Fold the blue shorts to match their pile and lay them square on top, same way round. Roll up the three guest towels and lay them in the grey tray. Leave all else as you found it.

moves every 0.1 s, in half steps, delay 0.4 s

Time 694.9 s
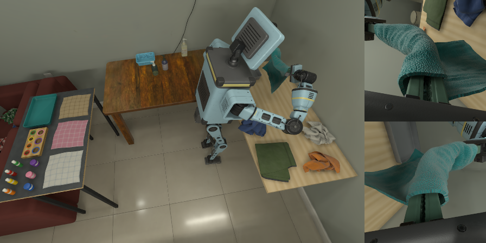C557 R674736510487550585485414548003e657750402 L668737552512550414501586551007e616769615

R494508508501488480500 L494508508504512480500
R494510508501488480500 L494508508504512480500
R494508508503490482500 L495508510503510482500
R494508508501490483500 L495508510504510483500
R495506507501490483500 L494506508502510485500
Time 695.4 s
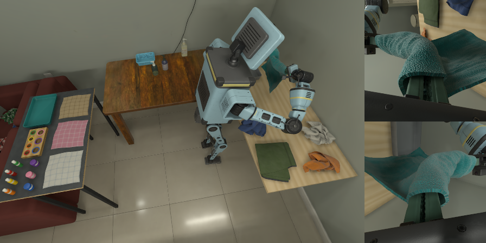C557 R672739513488551585459419542003e658752404 L666739555512551415527581552007e614772615

R495506507501490483500 L494506508502510485500
R495506507501492486500 L495508507504508486500
R497504503501496492500
L499500501500502497500
hold
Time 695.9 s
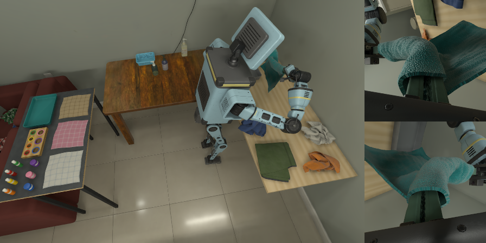C557 R671741515488552585443426537003e658753405 L665741557512551415544574551007e613774615

hold
hold
hold
hold
R503508500 L503508500
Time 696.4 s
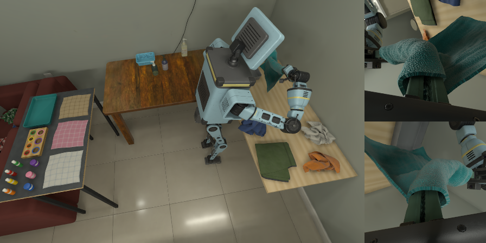C557 R670742516488552585437430534003e658754406 L664742558512552415551570550007e612775615

R506530500500498503500e511536506 L506528500500500503500e501522510
R506550500500500506500e522568510 L506548500498500504500e504540520
R504560502e528580510 L504558502e506554522
R499540501e524566509 L499544501e506548519
R494536500500498497500e522558510 L494538500e509544513
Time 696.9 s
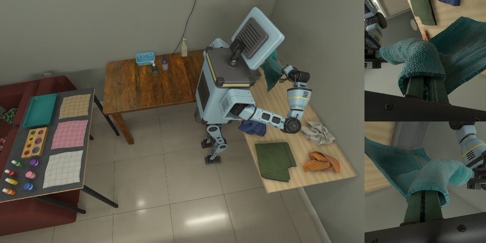C557 R671743516488552585437430534003e658757406 L665743558512552415551570550007e611776616

R494532500500498497500e521554508 L494532500500500497500e512542511
R497524500500500497500e521546511 L497522500e516536510
R496510498502500496500e522536513 L497510500500500497500e521526508
R496496498e512514508 L497496500
R497494500e503500503 L497494500
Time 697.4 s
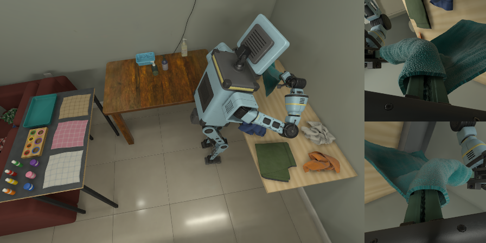C557 R671757516487552585439428534003e663773408 L665757558511552415549572550007e612788620

hold
hold
hold
R500502500499500499500
hold
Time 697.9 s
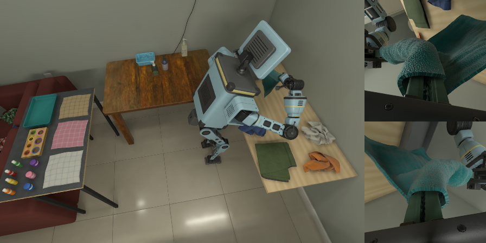C557 R670759516488551585437430534003e667780410 L664759558512552415551570550007e616793622

hold
hold
hold
hold
hold
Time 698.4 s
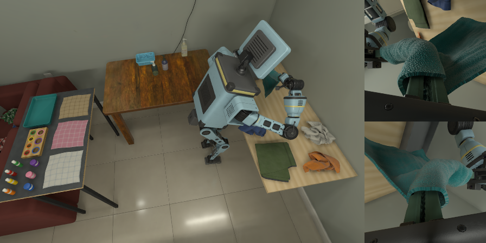C557 R670759516488552585437430534003e667780410 L664760558512552415550571550007e616793621

hold
hold
hold
hold
hold
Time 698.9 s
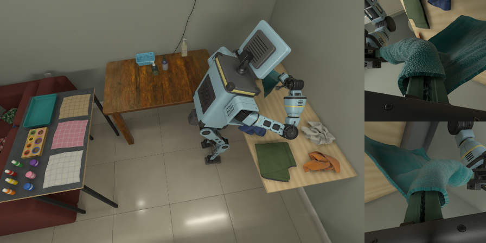C557 R670759516488552585437430534003e667780410 L664760558512552415550571550007e616793621

hold
Le486486518
Le469466538
Le463456543
Le463452540
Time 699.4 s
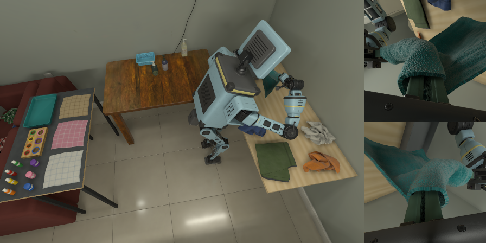C557 R670759516488552585437430534003e667780410 L664760558512552415550571550007e616794621

Le464452537
Le468452533
Le471452528
Le473452524
Le475454520
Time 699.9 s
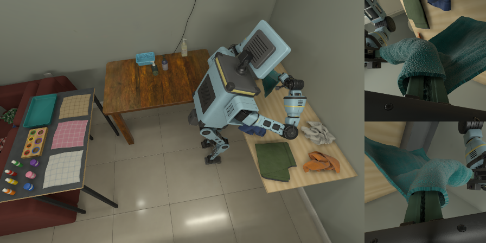C557 R670759516488552585437430534003e667780410 L664760558512552415550571550007e607782632

Le475458517
Le479460513
L499500501e482464510
Le490476506
hold
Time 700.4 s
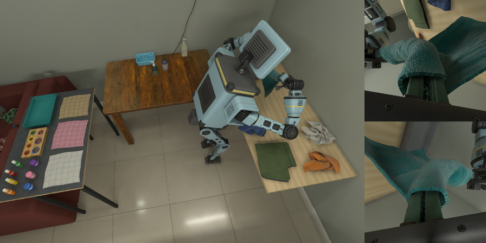C557 R670759516488552585437430534003e667780410 L664760558512552415550571550007e601771637

hold
hold
hold
hold
hold
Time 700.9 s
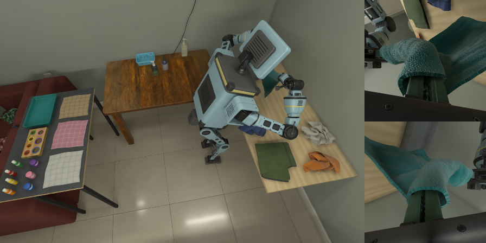C557 R670760516488552585437430534003e667780410 L664760558512551415550571550007e597764639

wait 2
Re500476479
Re499454463
Re498448462
Re496450466
Re496450469 L501500501
Re496456474
hold
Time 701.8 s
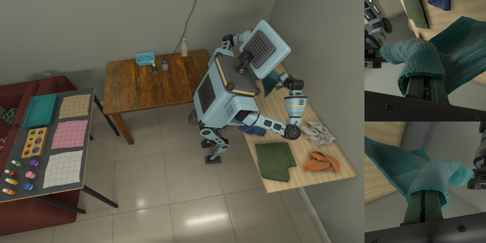C557 R670760516488552585437430534003e667775406 L664760558512551415550571550007e597764639

hold
hold
hold
hold
R494504500500502506500 L494506500500498503500
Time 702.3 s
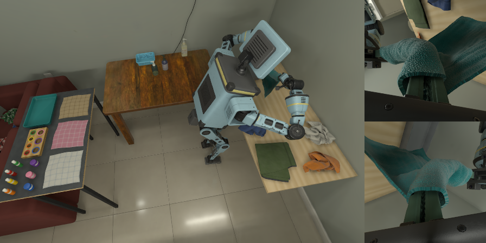C557 R670760516488552585437430534003e667764400 L664760558512551415550571550007e597764639

R489510499499506508500 L490510501499496508500
R489514499498506510500 L487512501499494511500
R490514501498506513500 L487514501499492511500
R490514501498508513500 L490516501499492511500
R492516499498508513500e496498493 L491518502499492511500
R493520501498508515500 L493518501499492514500
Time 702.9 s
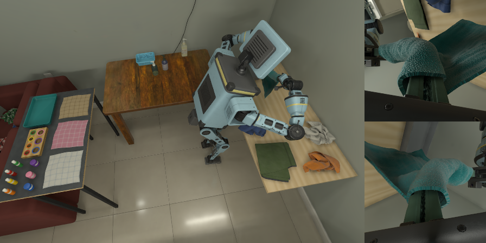C557 R669761516488552585442427537003e666764399 L663761558512552415545573551007e595764640

R494520502498510515500 L494520502498492515500
R496522501498510515500 L496522504498492515500
R497524500498510515500 L497524503499490514500
R499526501498510515500 L496526501500490516500
R497526503496510517500 L497526503499490517500
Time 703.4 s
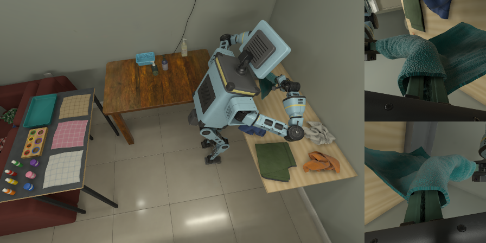C557 R666766516487552584454422542003e666765398 L661766558512552416533578553007e592763641

R500528503497512518500 L501528504499488517500
R500526503497510518500 L501528504499490517500
R501516501498506510500 L499518501499494511500
R500506500
hold
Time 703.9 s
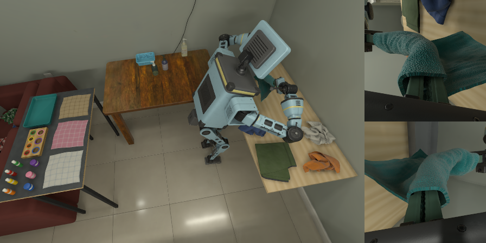C557 R666773516488553584471417548003e665768397 L660773559512553416515583554007e588764641

R500500500
hold
hold
hold
hold
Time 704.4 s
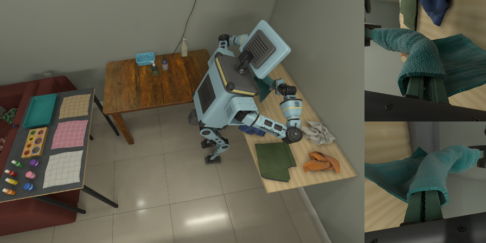C557 R666776517488553584478416550003e664769397 L660776559512554416508583555007e587764642

hold
R505516503498506510500 L505514503499494508500
R511532506497512518500 L511530504498488515500
R517540507496514520500 L517540507496488520500
R521542506496514520500 L519542507497488521500
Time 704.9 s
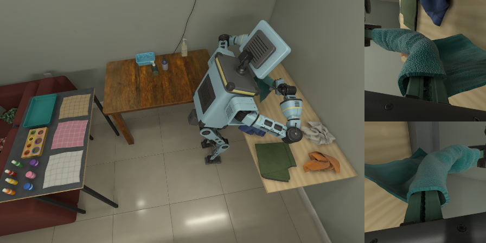C557 R666776517488553584478416550003e664769397 L660776559512554416508583555007e587764642

R524544506496514520500e499512501 L522542507499486520500
R524542506497512518500 L525544507500486518500
R525540504496512517500 L525542507499488517500
R524540506498510515500 L524540506499490514500
R525538507498508510500 L527538506499492511500
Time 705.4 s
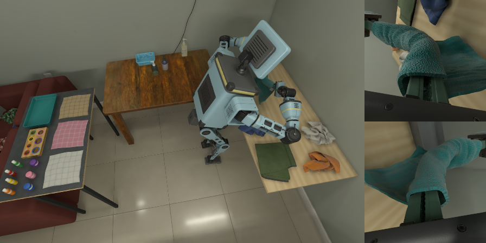C557 R670785518488554583497416554003e664773398 L664785561512554416489584553007e589766641

R527538506497506508500 L527538506501496507500e523510493
R530538503497504508500 L527538506501496507500
R531538505497504505500 L529536506501496507500
R529536506498506504500 L532536506501496507500
R528532505497506505500 L529532506502496506500
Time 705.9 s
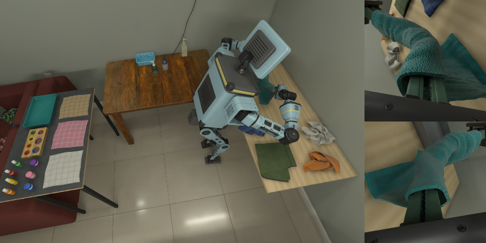C557 R676796520489555583513418556003e664778400 L671796563512555417473582550007e593771639

R518520503 L517520504
L506506500500498500500
R500500500
hold
hold
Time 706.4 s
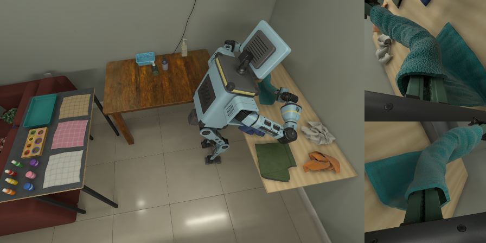C557 R684806522489556582520421557003e664782404 L679806564511556418466580550007e600775637

R500500500501500501500
hold
hold
hold
R515514502499500501500 L512516505501498504500
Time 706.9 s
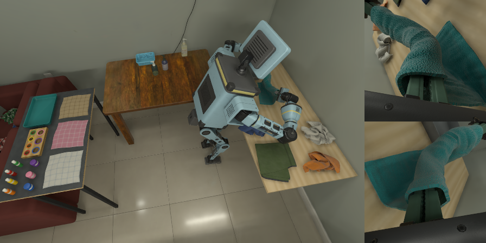C557 R685806522489556582520421557003e664783404 L679806564512556418466580550007e600775637

R530530503498502504500 L525530507501496507500
R534536505498504507500 L532536506499494508500
R532534506498504507500 L531536505501494507500
R531534505498504504500 L528534505501496504500
R530534503497504503500 L528534505501498504500
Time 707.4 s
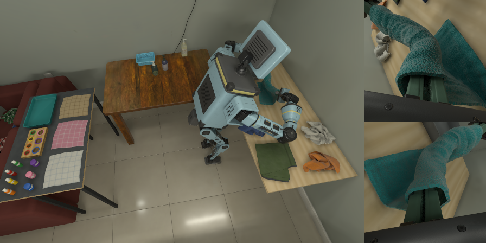C557 R687808522488556582521421557003e664783405 L680808565512557418464579550007e601776636

R530532503 L530534503
R528532505 L530532503503500500500
R528532505499500501500 L528532505
R527530503497500500500 L527530506
R527530503 L525530504503498500500
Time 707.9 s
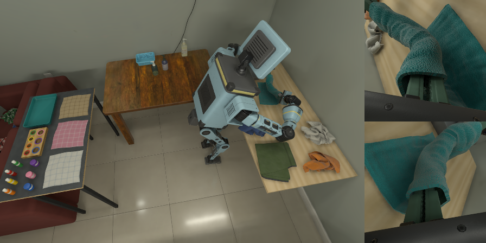C557 R695818523488557581526423558003e665788410 L689818566511557419458577549007e608781632

R527530503497502500500 L527528503
R524528503 L527528503
R521526503 L522526504503500500500
R513516502 L513516502
hold
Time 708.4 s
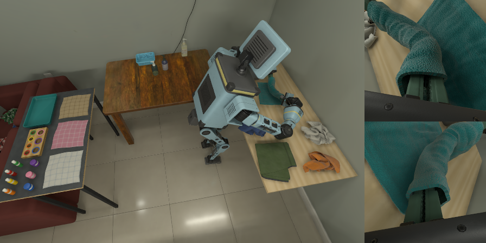C557 R703826525488558580526424559003e665791416 L697826567511559420458576550007e614785627

hold
hold
hold
hold
hold
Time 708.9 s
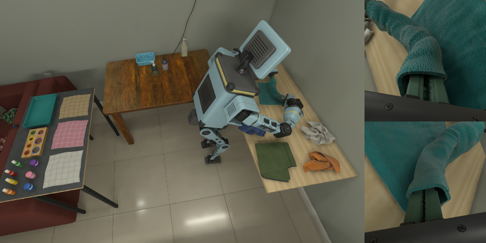C557 R706831525489559580526424560003e665793420 L700831568511560421458575551007e619787623

R503504500 L503504500
R507508499497500500500 L506508500
R508510501 L506510500
R508508501 L506508500
R506508500 L508508501
R507508499 L508508501
R507510499497500500500 L507508502
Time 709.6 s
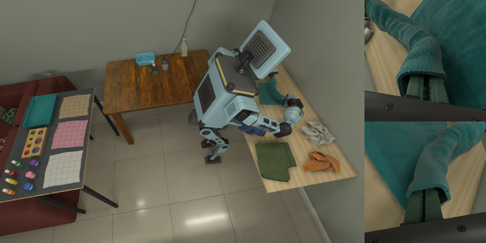C557 R707832525489560579526425560003e665793421 L701832568512560421458575551007e619787623

R506510500 L507510502
R507508502 L506510500
R507510502 L506510500
R506510500 L506508500
R506510500 L506510500
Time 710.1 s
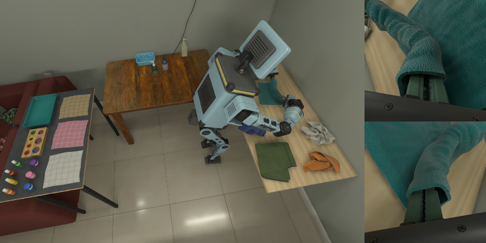C557 R709834525489561579526425561003e665793423 L703834568512560421458575551007e621788621

R506508500 L507510502503500500500
R507510502 L506510500
R507510502 L506508500
R506510500497500500500 L506510500
R506510500 L506510500
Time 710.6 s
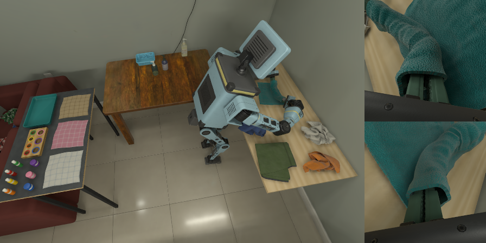C557 R711837526489561579526425561003e665794425 L705837568512560421458575551007e623790619

R506510500 L507510502
R506510500 L507510502
R506508500 L506508500501500501500
R506508500 L504508502
hold
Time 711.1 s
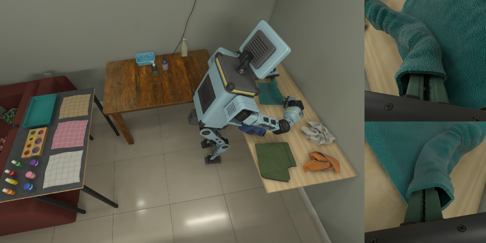C557 R713840526489562578525426562003e665794428 L707840568512561421458575552007e625790617

hold
hold
R500502500500500500510 L500500500500500500507
hold
R500500500
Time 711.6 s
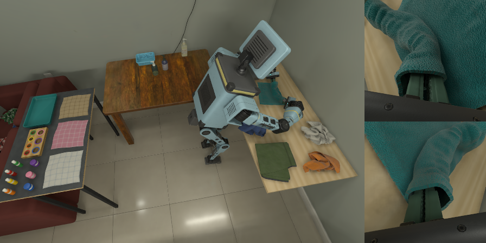C557 R714841526489562578525426562003e665795430 L708842569511561422458574552007e626791615

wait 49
R500500497
R500498494 L500498506
R502494490 L498494510
R502492487 L499492514
R502492485 L499492514
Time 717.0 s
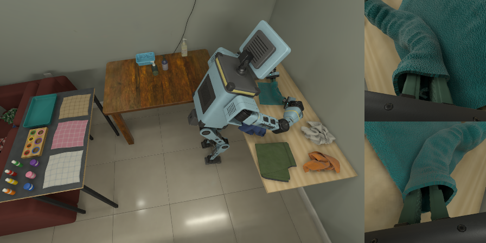C557 R714841526489562578525426562013e665795430 L708841569511561422458574552014e626791615

R502492485 L498492515e498488507
R503490482 L497490518
R501490480 L497490521
R501490480 L497490521
R504488480 L497488521
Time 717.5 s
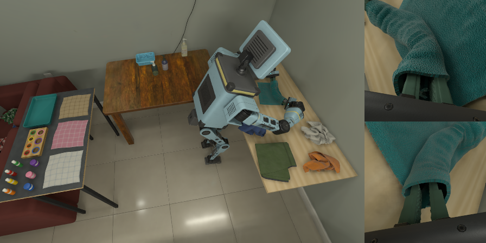C557 R714840523489562578525426562013e665794427 L707840571511561422458574552014e626790616

R506488479 L497488521
R501488480 L497490521
R501488480 L497490521
R504490480 L497490518
R503490482 L499490517
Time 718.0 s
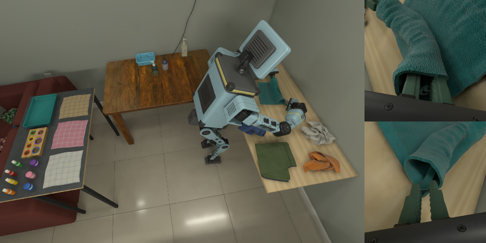C557 R715837518489562578526426562013e665793423 L707837577511561422458574552014e625788618

R502492485 L498492515
R501492486 L498492515
R502494487 L498494513
R502496490 L498494510
R500498494
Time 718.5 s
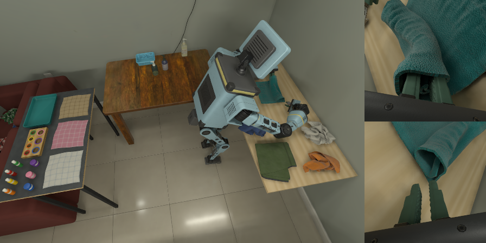C557 R716834512489562578526426562013e665792418 L706835582511561422458574552014e624786619

hold
hold
hold
R500496503498504504504
R500490503497508508508
